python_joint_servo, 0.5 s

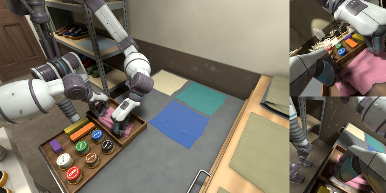R joints 16 45 -51 124 45 -67 -21, 306 -82 44, -9 -16 -98, 19 96 -18, 0, tips 21 48 154, 30 66 155, 6 62 155. L joints 33 21 -52 93 68 -66 -60, 482 -100 38, 1 -13 -99, 20 97 -12, 0, tips 19 -49 152, 31 -64 155, 6 -66 153. Torso joints 562. Base. Camera 804 -412 606, -39 66 -64, 87 50 -2
right.servo_j([0.277, 0.783, -0.898, 2.169, 0.783, -1.162, -0.367])
right.gripper.move(0.000)
right.move_thumb(0.021, 0.048, 0.154)
right.move_index(0.030, 0.066, 0.155)
right.move_middle(0.006, 0.062, 0.155)
left.servo_j([0.576, 0.370, -0.909, 1.629, 1.187, -1.147, -1.054])
left.gripper.move(0.000)
left.move_thumb(0.019, -0.049, 0.152)
left.move_index(0.031, -0.064, 0.155)
left.move_middle(0.006, -0.066, 0.153)
torso.move(0.562)
base.move(0.000, 0.000, 0.000)

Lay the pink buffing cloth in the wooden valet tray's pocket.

right.servo_j([0.279, 0.778, -0.900, 2.168, 0.780, -1.166, -0.364])
right.gripper.move(0.027)
right.move_thumb(0.021, 0.034, 0.153)
right.move_index(0.030, 0.081, 0.154)
right.move_middle(0.006, 0.081, 0.155)
left.servo_j([0.576, 0.374, -0.907, 1.630, 1.191, -1.149, -1.057])
left.gripper.move(0.027)
left.move_thumb(0.021, -0.034, 0.154)
left.move_index(0.030, -0.082, 0.154)
left.move_middle(0.006, -0.081, 0.155)
